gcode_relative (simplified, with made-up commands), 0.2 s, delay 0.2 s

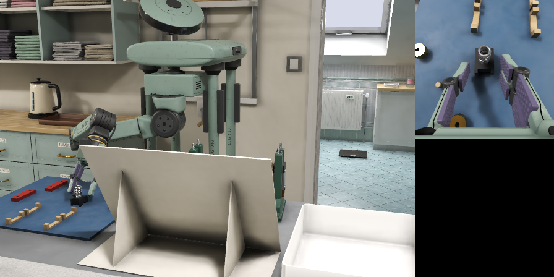R 689 -79 902, 66 8 -75, 11 -99 0, 47. Base. Camera 1814 730 1358, -92 -33 -22, -34 94 -1

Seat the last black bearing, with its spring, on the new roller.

G91 G1 X-0.4 Y0.4 Z0.1 A0.0 B0.0 C0.0 S3.8
